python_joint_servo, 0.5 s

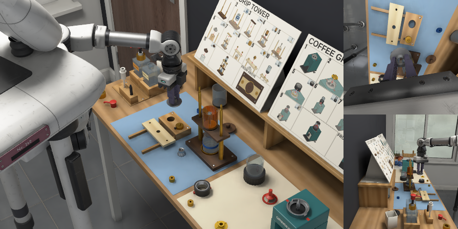R joints -56 105 93 110 77 82 32, 709 6 195, 0 1 -100, 100 9 0, 19. Torso joints 671. Camera -439 -973 1329, 59 51 -62, 62 -78 -5
arm.servo_j([-0.975, 1.828, 1.624, 1.920, 1.352, 1.439, 0.553])
arm.gripper.move(0.019)
torso.move(0.671)

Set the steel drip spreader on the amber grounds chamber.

arm.servo_j([-0.718, 1.901, 1.562, 1.854, 1.250, 1.491, 0.353])
arm.gripper.move(0.000)
